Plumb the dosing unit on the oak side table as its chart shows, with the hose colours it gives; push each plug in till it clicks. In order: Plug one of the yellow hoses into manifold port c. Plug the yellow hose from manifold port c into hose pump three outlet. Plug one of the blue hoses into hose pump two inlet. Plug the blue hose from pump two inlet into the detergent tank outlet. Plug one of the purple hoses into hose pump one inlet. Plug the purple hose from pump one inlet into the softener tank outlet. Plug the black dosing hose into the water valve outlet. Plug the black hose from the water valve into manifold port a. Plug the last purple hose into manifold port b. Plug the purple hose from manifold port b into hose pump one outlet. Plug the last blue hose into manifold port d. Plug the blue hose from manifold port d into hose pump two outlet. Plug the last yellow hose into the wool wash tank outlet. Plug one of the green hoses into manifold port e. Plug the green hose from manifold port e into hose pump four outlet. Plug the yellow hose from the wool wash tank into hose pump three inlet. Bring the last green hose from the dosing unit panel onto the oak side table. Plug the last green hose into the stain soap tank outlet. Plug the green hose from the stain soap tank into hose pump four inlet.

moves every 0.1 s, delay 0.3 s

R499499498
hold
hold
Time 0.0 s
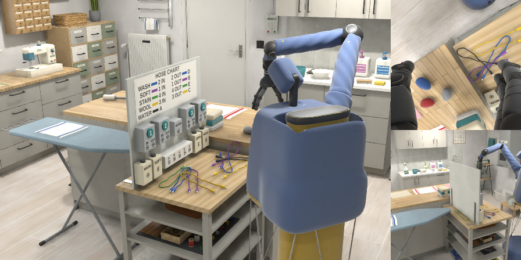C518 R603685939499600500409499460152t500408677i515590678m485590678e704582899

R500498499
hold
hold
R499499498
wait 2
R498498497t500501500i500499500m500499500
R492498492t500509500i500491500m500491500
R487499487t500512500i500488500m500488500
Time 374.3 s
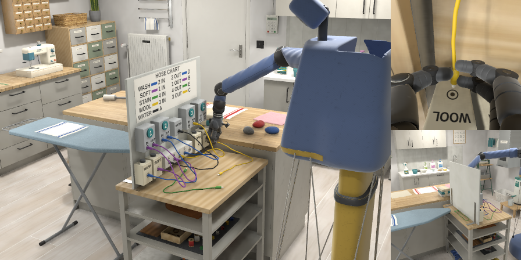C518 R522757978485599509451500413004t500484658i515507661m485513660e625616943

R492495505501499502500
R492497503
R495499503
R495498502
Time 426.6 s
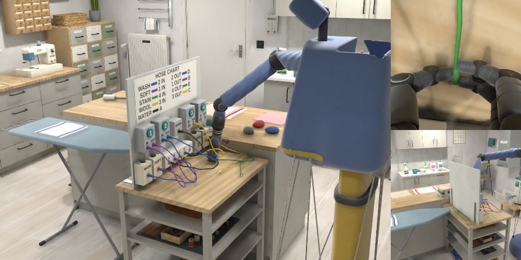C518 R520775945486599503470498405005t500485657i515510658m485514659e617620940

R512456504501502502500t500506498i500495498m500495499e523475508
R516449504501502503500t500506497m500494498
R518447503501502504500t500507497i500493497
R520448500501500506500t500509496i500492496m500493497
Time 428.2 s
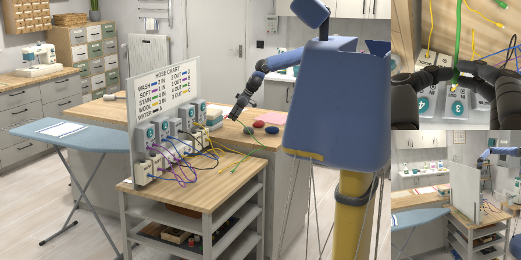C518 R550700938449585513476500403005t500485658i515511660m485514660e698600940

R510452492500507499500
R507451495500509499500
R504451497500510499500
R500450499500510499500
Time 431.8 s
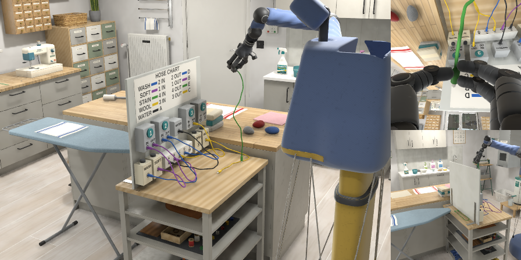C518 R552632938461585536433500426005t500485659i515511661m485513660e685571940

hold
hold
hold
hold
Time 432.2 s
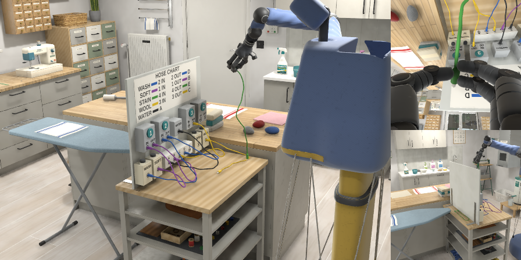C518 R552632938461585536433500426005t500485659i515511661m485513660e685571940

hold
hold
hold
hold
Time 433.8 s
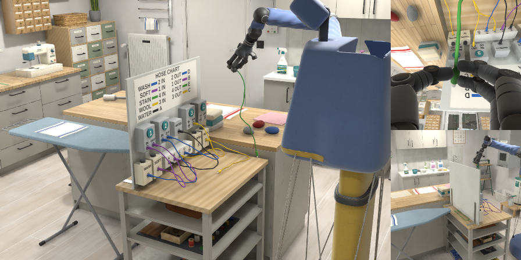C518 R552632938461585536433500426005t500485659i515511661m485513660e685571940

hold
hold
hold
hold
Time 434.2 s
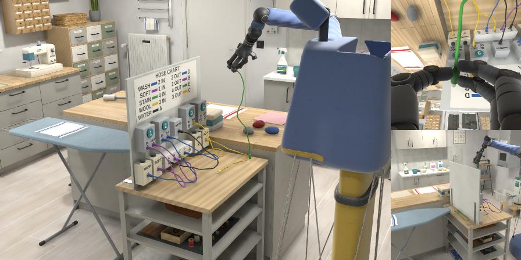C518 R552632938461585536433500426005t500485659i515511661m485513660e685571940

hold
hold
hold
hold
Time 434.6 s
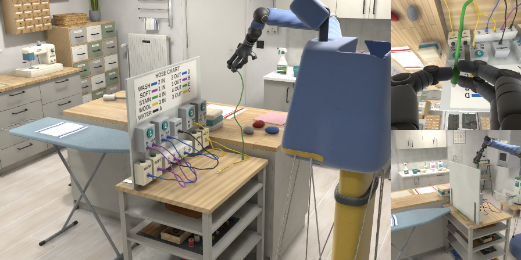C518 R552632938461585536433500426005t500485659i515511661m485513660e685571940

hold
hold
hold
hold
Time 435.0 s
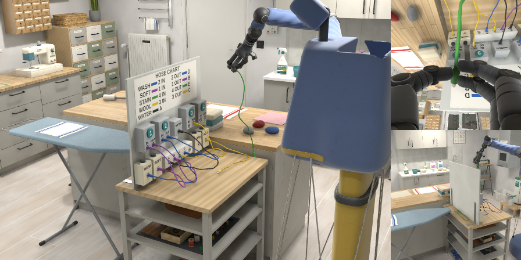C518 R552632938461585536433500426005t500485659i515511661m485513660e685571940

hold
hold
hold
hold
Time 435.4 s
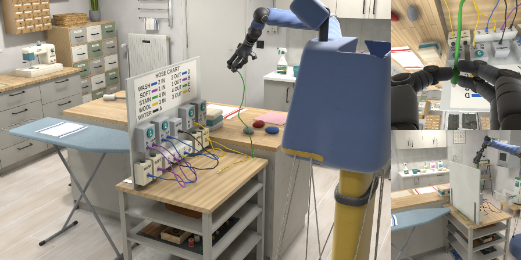C518 R552632938461585536433500426005t500485659i515511661m485513660e685571940

hold
hold
hold
hold
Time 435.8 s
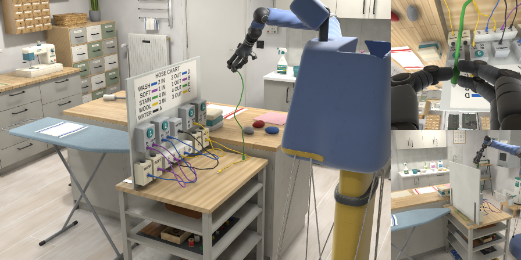C518 R552632938461585536433500426005t500485659i515511661m485513660e685571940

hold
hold
hold
R496507495502500503500e506505500
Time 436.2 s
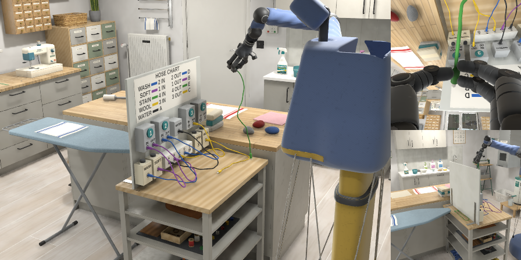C518 R552632938461585536433500426005t500485659i515511661m485513660e685571940

R491517491506501507500e505508501
R486527486509502510500t500507496i500493496e500512503
R481534482511502512500t500508496i500492496m500493497e491514505
R477538479510501511500t500509495i500491495m500492496e480511506
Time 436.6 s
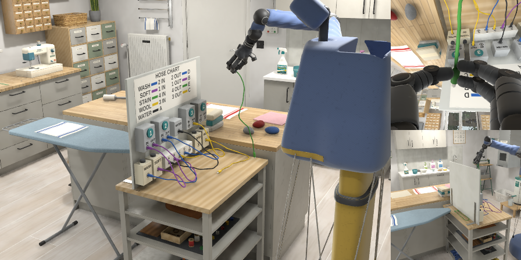C518 R550635936457581539432500427005t500485659i515511661m485513660e685571940

R474540477507501508500
R472540475502500504500
R472540473498500500500t500510495
R472538473496500497500e451499503
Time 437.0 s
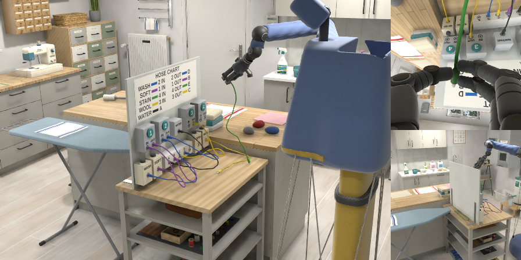C518 R540651930448569551430500429004t500485659i515510661m485513660e673573942

R471538474495499496500e450500500
R472539477494498495500e459507500
R474541483493496493500e469515501
R476543491491493492500e482520502
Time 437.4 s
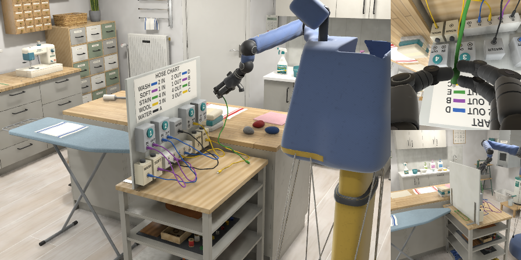C518 R528668919450572548430499429004t500485659i515510661m485513660e649571943

R477545499490491491500
R481547506490489490500
R483547510490488490500e495524503
R484548512491490491500e491522502
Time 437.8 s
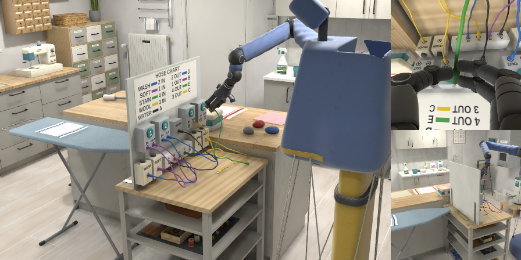C518 R517688915456583536436499424004t500485659i515510661m485513660e636577943

R485548511491492491500e482523500
R487549510492494492500e479525499
R488550509492496492500e474525497
R489550509493498492500e470526495
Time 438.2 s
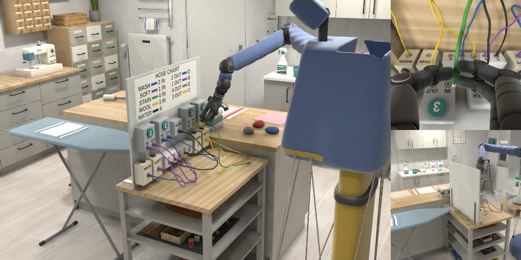C518 R509710920466592518447497416004t500485659i515510661m485513660e629586943

R489550509494498493500e468525493
R489550510495498495500e471529493
R489548513496497496500
R488542515
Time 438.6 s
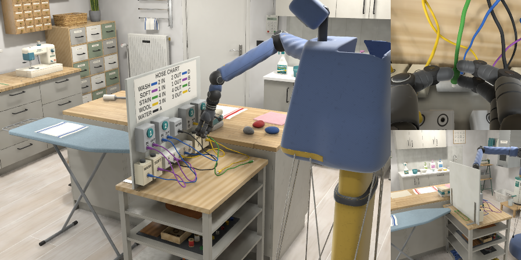C518 R504732924477597507450494414004t500485659i515510661m485514660e616596941

R488536515499498500500e478523492
R489525514e481516493
R491518511t500508495i500492496m500493496e487517495
R495509506t500507496i500493496m500493497
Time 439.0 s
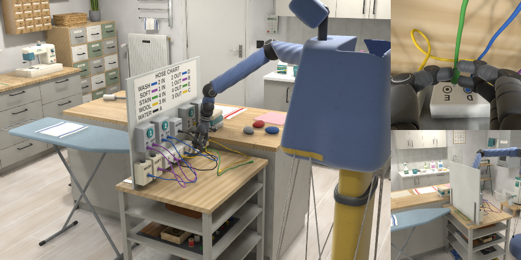C518 R499751931481598502453492412004t500485659i515510661m485513660e606606937

Rm500494497
Rt500508496m500493497
Rt500509495i500492496m500492496
Rt500510494i500491495
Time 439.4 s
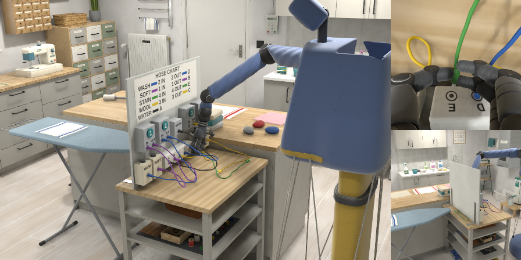C518 R496757934481598502453492412004t500485659i515510661m485513661e603610936

hold
R500499500
hold
hold
hold
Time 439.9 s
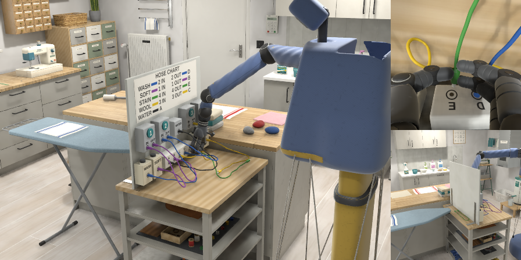C518 R496757934480598502453492412004t500485659i515510661m485514661e603610936

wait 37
R496497503500499500500
R491495506501498499500
R490496506
R491497505
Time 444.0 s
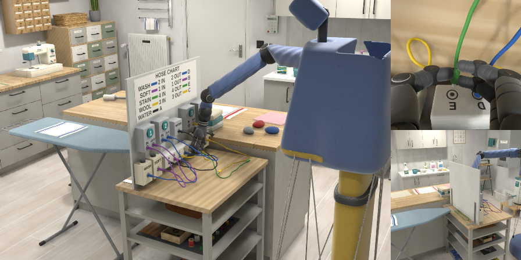C518 R496756935480598502453492412004t500485659i515510661m485514661e603610936

R493497504
R493497503
R494497503
R494497502
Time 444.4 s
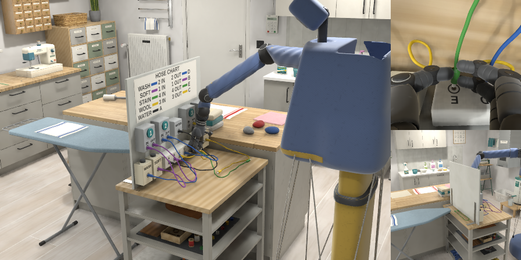C518 R492756937479598503453493412004t500485659i515510661m485514661e601611935

hold
hold
hold
R496497501
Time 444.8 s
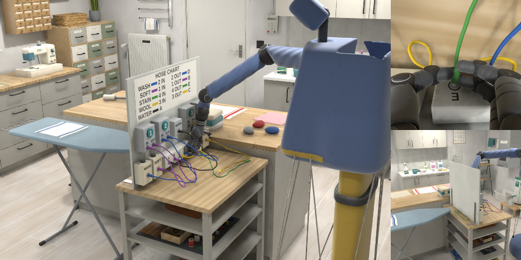C518 R491756938478597503453492412004t500485659i515510661m485514661e601611935

R495497502
hold
hold
hold
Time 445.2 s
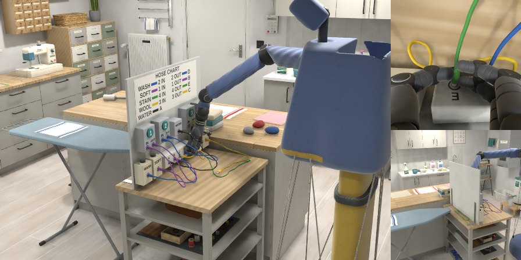C518 R491756938478597503453492412004t500485659i515510661m485514661e600611935

hold
R496496501499498495500t500515491i500487492m500487493
R495496502t500520486i500482489m500482489
R493496503499498494500t500521486
R491496504i500482489m500481489
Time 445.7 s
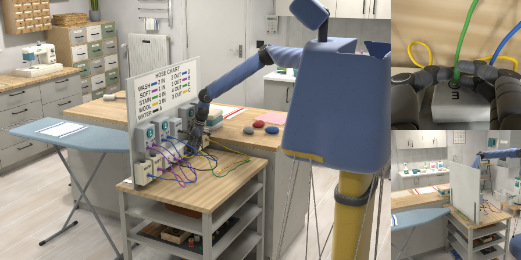C518 R490756939477597503453492412004t500485659i515510661m485514661e600611935

R490496504499499494500
R489496505
hold
R490496505
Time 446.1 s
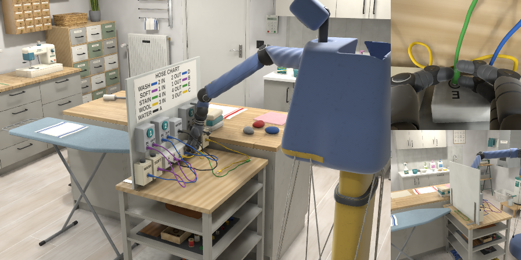C518 R490756939479598502453492412004t500486659i515510661m485514661e599612934

hold
hold
R497496500t500518487i500484490m500483490
R501496498t500507494i500496495m500493495
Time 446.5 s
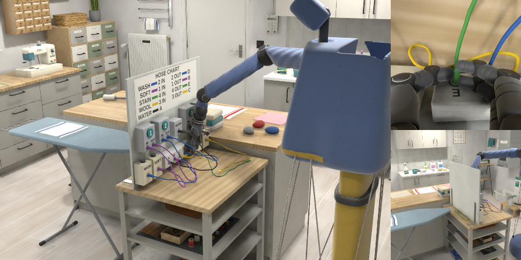C518 R489756940479598502453491412004t500486659i515510661m485514661e598612934

R502497497t500494500i500509499m500505498
R502497497t500490499i500514499m500509499
R504496496t500488501i500514500m500511500e483495492
R505496495t500490501i500509501m500507501e485496493
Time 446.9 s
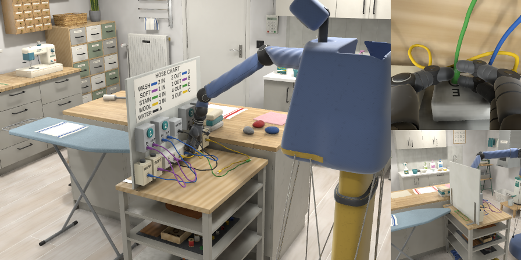C518 R489756939478598502453491412004t500486659i515510660m485514661e599612935

R507496494t500493501i500503501
R509497493
R510495494i500499500
R510493494t500499500
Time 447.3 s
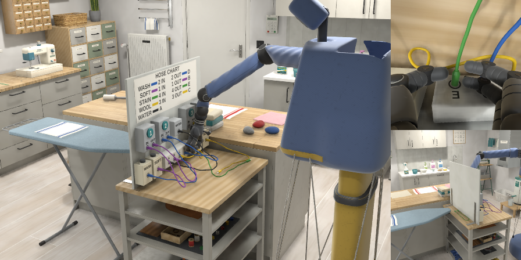C518 R491756938479598501453491412027t500475659i515524660m485523660e600610935

R507494496500499499500t500501500
Rt500503500
Rt500504500
R500498498
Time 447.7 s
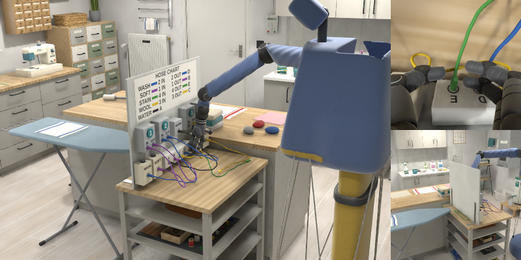C518 R495754936483598501454493411030t500471659i515524660m485524660e601608936

hold
hold
hold
R502498499
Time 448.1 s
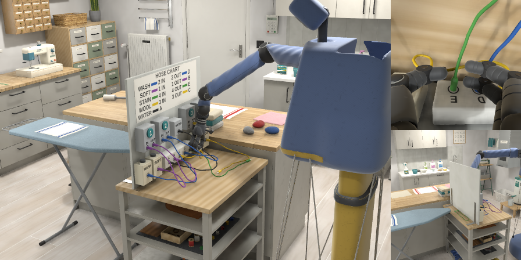C518 R495754936483599501454493411027t500475659i515524660m485524660e601608936

hold
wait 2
R506487495
R513476491501502499500
R517467485503507498500e510480505
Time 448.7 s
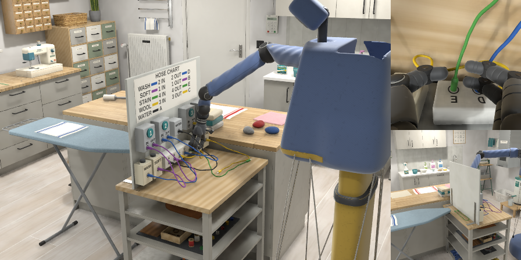C518 R496754936483599501454493411026t500475659i515524660m485524660e601608936

R517462478504512497500e504478501
R515458478504515497500e504480501
R514456481502517497500e505482501
R514454485501519498500e507479501
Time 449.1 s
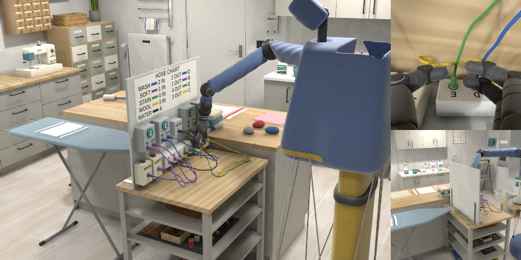C518 R501744931485599505448496414026t500475659i515524660m485524660e607600938

R515454487500519499500e508481501
R519459490499519499500e511485502
R523466493499519498500e514488503
R529477497500519499500e517494504
